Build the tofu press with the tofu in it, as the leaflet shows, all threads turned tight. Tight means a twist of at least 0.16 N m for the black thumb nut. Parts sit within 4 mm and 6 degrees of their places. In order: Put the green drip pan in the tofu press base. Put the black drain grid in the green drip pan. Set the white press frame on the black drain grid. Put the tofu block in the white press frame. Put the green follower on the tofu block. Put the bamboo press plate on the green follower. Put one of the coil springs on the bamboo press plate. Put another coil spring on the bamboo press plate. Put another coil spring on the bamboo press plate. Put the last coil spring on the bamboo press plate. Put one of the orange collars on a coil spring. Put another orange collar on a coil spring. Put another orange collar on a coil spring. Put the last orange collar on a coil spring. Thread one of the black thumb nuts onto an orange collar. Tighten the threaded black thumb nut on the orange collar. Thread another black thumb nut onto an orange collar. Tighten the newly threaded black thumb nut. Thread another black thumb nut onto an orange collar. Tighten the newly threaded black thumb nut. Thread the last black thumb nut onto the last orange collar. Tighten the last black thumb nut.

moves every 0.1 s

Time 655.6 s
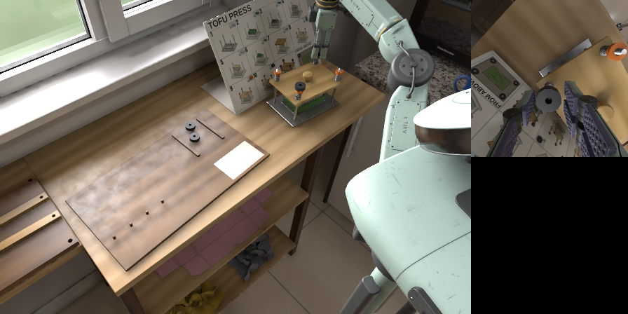C549 R569679517500600500509500400038e608645440

R500500500500450500500
R500500500500448500500
R500500500500448500500
R500500500500449500500
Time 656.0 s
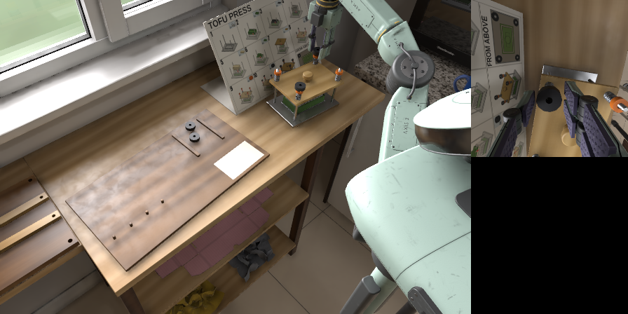C549 R569679517500600500569500428038e608647441

R500500500500448500500
R500500500500449500500
R500500500500448500500
R500500500500449500500
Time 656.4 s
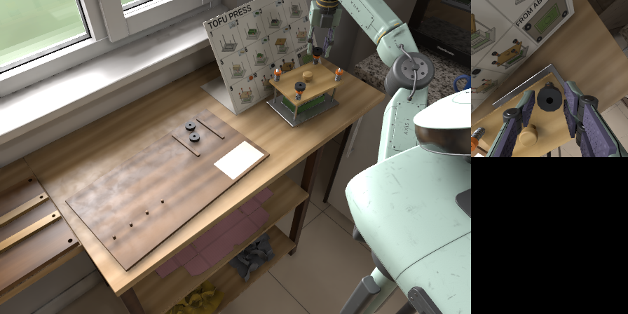C549 R569679517500600500600500508038e609649442

R500500500500449500500
R499500500500449500500
R500501500500449500500
R500500500500449500500
